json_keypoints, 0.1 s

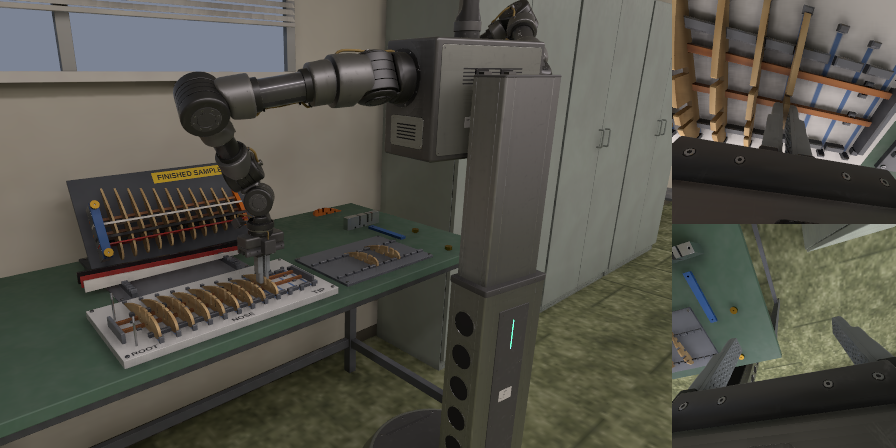R 493 -386 1139, 0 0 -100, 13 -99 0, 110. L 236 477 872, 0 1 -100, 15 -99 -1, 5. Base. Camera -877 934 1383, 82 -50 -29, -52 -85 0
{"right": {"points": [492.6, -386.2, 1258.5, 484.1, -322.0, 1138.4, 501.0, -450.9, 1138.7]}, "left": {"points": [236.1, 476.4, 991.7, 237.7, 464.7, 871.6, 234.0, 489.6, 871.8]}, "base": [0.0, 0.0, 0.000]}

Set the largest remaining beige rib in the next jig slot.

{"right": {"points": [492.5, -386.1, 1258.5, 484.0, -321.9, 1138.4, 500.9, -450.8, 1138.7]}, "left": {"points": [236.3, 477.0, 985.1, 237.0, 467.5, 865.0, 234.1, 487.5, 865.1]}, "base": [0.0, 0.1, 0.000]}
